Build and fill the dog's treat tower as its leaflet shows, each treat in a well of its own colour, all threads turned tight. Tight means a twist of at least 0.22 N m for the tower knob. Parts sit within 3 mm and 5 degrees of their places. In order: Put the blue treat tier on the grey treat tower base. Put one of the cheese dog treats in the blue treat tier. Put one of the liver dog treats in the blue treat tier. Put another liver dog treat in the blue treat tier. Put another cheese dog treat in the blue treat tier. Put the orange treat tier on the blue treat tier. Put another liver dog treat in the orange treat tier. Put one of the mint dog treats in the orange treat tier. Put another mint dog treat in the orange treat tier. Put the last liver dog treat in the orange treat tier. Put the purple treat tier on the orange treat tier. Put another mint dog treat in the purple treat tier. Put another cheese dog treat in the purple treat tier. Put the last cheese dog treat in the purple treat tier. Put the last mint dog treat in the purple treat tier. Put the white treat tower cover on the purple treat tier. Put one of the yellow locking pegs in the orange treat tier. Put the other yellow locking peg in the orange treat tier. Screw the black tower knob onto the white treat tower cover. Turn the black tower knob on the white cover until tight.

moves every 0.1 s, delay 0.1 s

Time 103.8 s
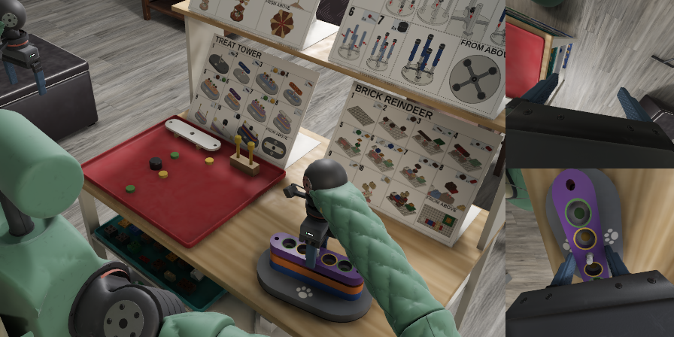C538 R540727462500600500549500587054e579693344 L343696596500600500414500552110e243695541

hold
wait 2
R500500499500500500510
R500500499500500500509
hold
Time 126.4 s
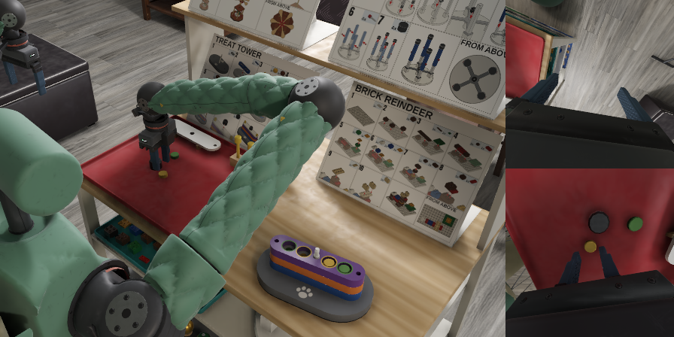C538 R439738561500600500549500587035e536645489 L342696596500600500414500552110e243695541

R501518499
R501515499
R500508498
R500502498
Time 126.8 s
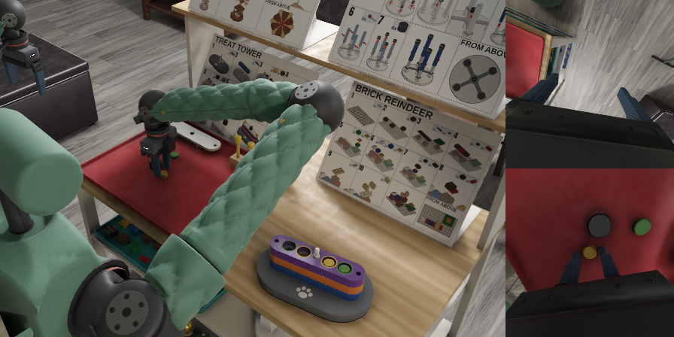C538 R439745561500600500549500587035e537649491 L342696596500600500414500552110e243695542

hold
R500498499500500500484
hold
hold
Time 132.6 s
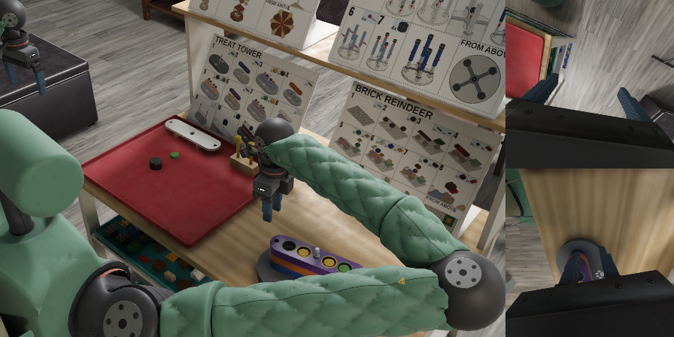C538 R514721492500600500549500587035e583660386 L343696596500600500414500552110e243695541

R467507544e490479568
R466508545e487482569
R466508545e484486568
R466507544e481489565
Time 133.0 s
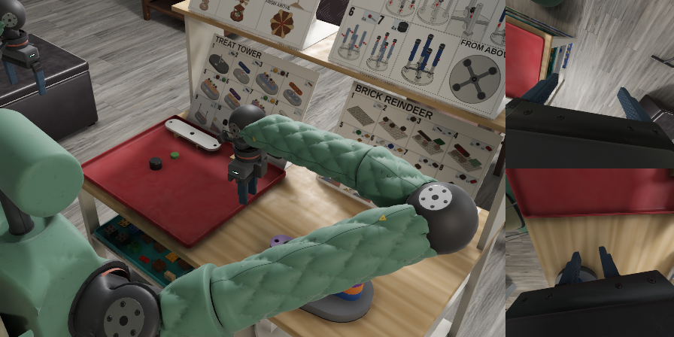C538 R499724511500600500549500587035e578650415 L342696596500600500414500552110e243695541

R467507544e479492563
R466507545e477495564
R467507544e476498561
R467507544e474500558
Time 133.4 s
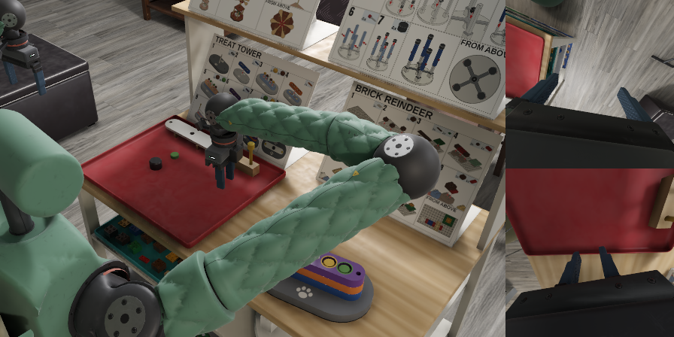C538 R485728531500600500549500587035e569645441 L342696596500600500414500552110e243695541

R467507544e472502557
R467507544e470504555
R467507545e469506553
R467507545e468509551
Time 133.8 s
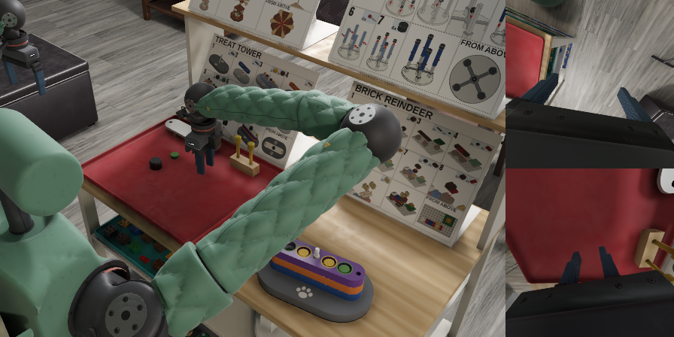C538 R470731550500600500549500587035e557645464 L342696596500600500414500552110e243695541

R468507544e466510549
R468507544e464511548
R468506544e463513546
R470505540e465514541
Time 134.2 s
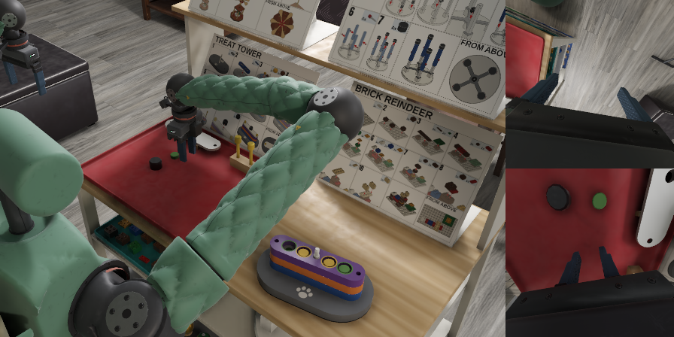C538 R456735570500600500549500587035e543647484 L342696596500600500414500552110e243695541

R476504532e471513533
R485502520
R495500509
R499499502
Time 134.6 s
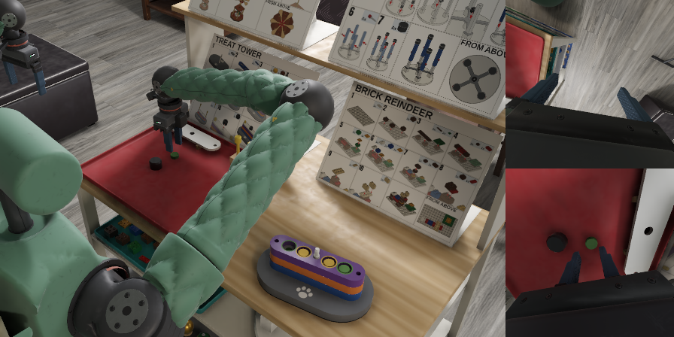C538 R445738583500600500549500587035e532650496 L342696596500600500414500552110e243695542

hold
hold
R501507499
R501515500
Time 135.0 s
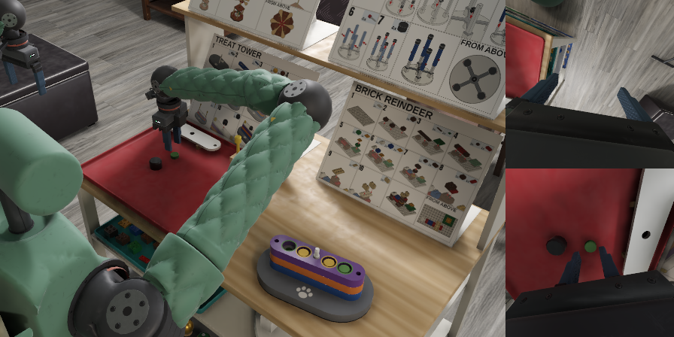C538 R445738584500600500549500587035e531651496 L342696596500600500414500552110e243695541

R501518499
R501515499
R500508499
hold
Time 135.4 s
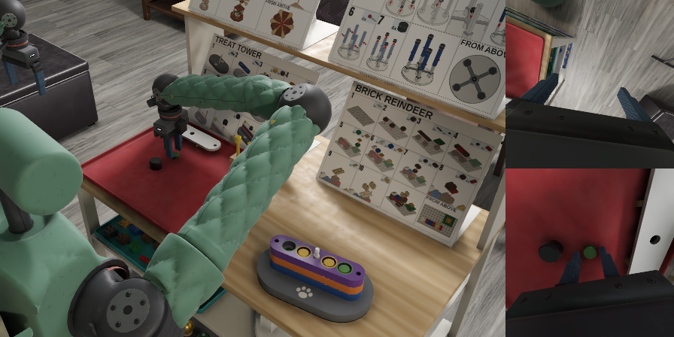C538 R445745585500600500549500587035e532654498 L342696596500600500414500552110e243695541

hold
R501498498500500500484
hold
hold
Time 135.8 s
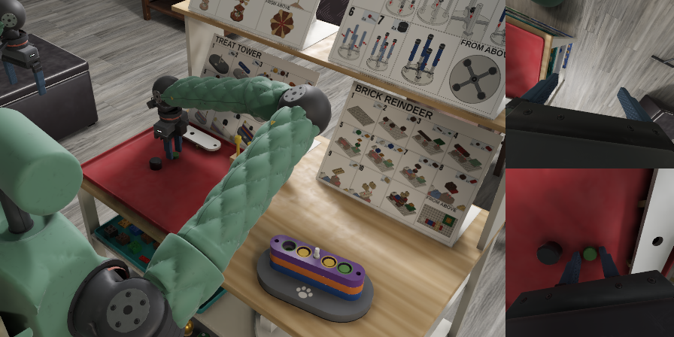C538 R445746585500600500549500587035e532655498 L342696596500600500414500552110e243695541

R500499499
hold
hold
R501493498
R502486495
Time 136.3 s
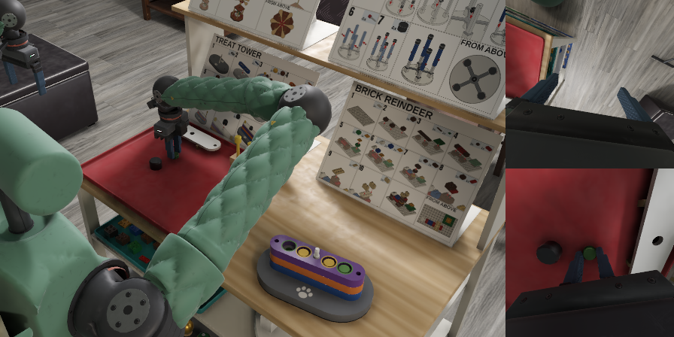C538 R445745584500600500549500587025e532655498 L342696596500600500414500552110e243695541

R509484486
R517484475e515490482
R525485464
R529486457
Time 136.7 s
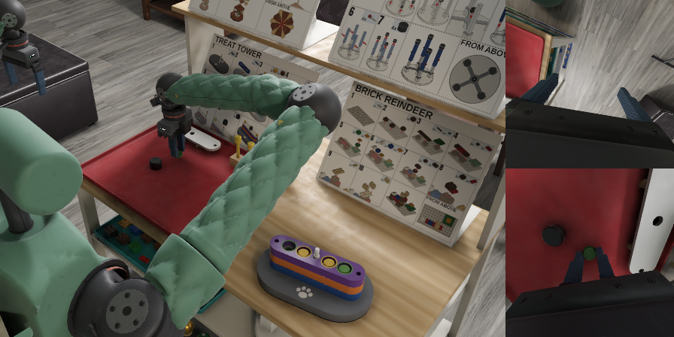C538 R450740577500600501549499587025e536651493 L342696596500600500414500552110e243695542

R531488454
R531488455e529495464
R532488454e528494461
R531489454e528497460
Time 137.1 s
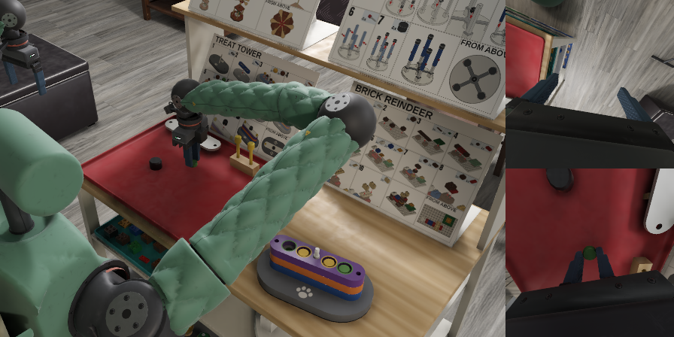C538 R463735559500600501549499587025e550647475 L343696596500600500414500552110e243695541

R532489453e528499457
R532490454e526501456
R532490454e525503454
R531490454e524504453
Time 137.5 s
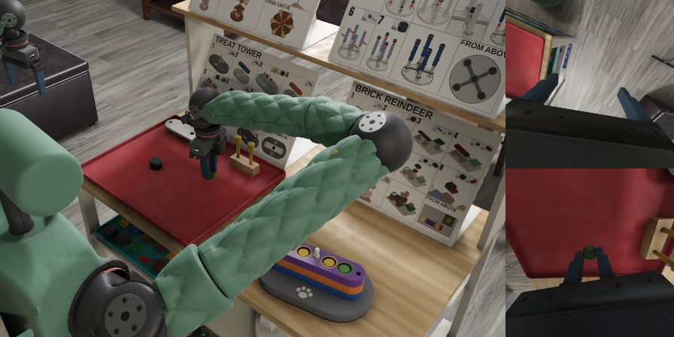C538 R477731539500600501549499587025e563645455 L342696596500600500414500552110e243695541

R532489454e523505450
R533489453e522508447
R532490454e519510447
R532490454e517512445
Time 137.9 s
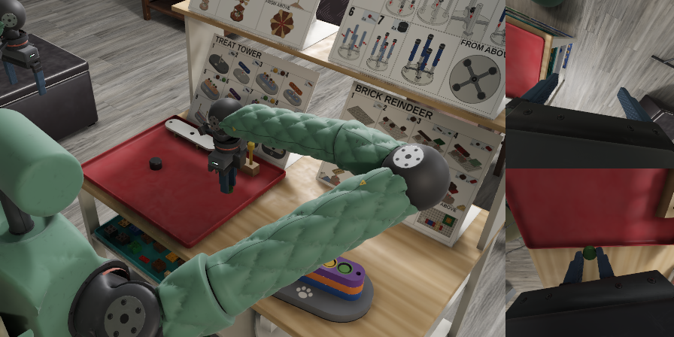C538 R490727520500600501549499587025e573646431 L342696595500600500414500552110e243695541

R532489454e516515443
R532489454e514518442
R532489453e511520440
R531490454e508523442
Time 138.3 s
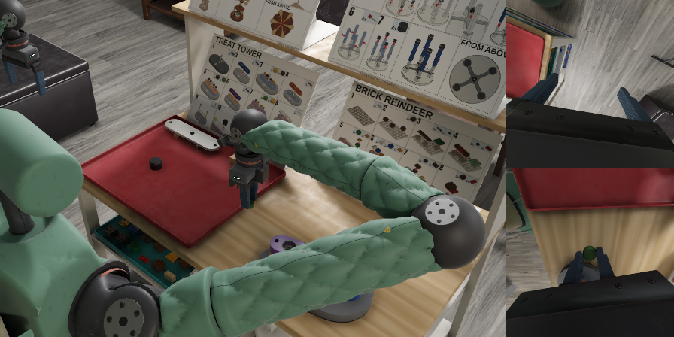C538 R504722501500600501549499587025e580653405 L342696596500600500414500552110e243695541

R532490454e506527440
R532490454e503530441
R532492455e500532443
R529494459e499534449
